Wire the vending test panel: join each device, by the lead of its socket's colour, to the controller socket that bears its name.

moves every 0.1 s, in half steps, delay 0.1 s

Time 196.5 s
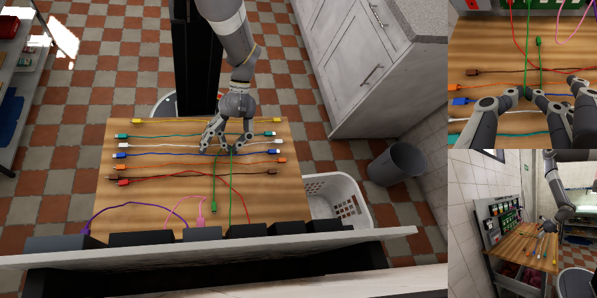C562 R530679349498577437400500503000t500492676i530595676m500509679r470595676e497540359

R500504512t500505497i500507496m500489494r500508496
Rt500492499i500519489m500503498r500517491
Rt500483500i500522486m500513499r500525485
R500498502t500484500i500517489m500515500r500517489
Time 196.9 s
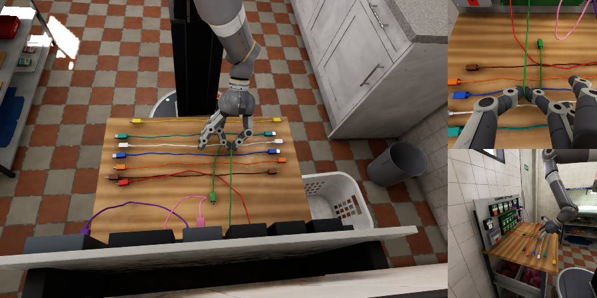C562 R530680353498577437400500503000t500491676i530601673m500510679r470602673e498541358

Ri500513491m500515500r500515489
Rt500494500i500508494m500510500
Ri500506495m500506499
hold
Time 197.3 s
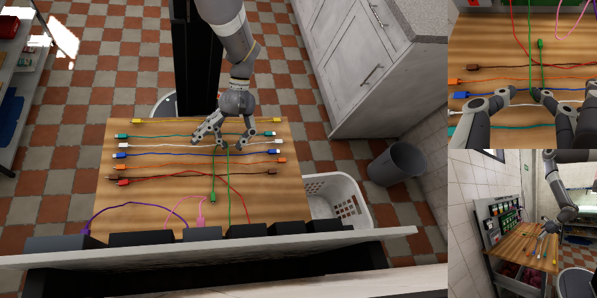C562 R530679353498577437400500503027t500476676i530623659m500526678r470622659e498541358

R495502495i500504496m500500499
R492504487m500499500
R489504477m500497500
R484504472m500496501
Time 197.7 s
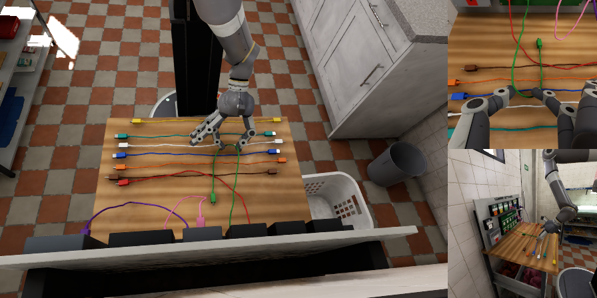C562 R529680352498577437400500503030t500475676i530621660m500528677r470624657e497541358

R480500472500502500500
R478496473498506500500i500505496
R476492471494510501500m500498500
R474488469492512501500
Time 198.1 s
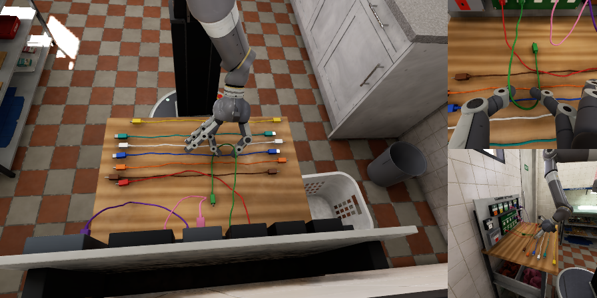C562 R525680345496577436400500505027t500474676i530622660m500525678r470624657e494539359

R474484469494510499500i500501499
R476482469494508499500
R482478470
R486474470
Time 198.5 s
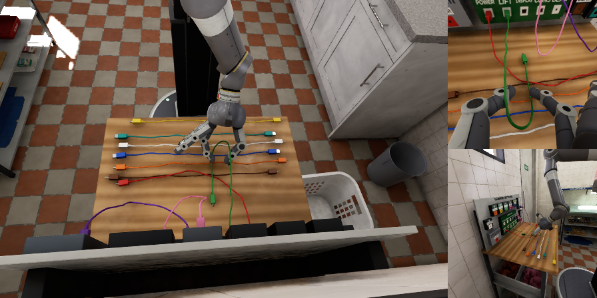C562 R520677339492574433401500512026t500474676i530625656m500524678r470624657e491536360

R489478475
R492484483
R497492492
hold
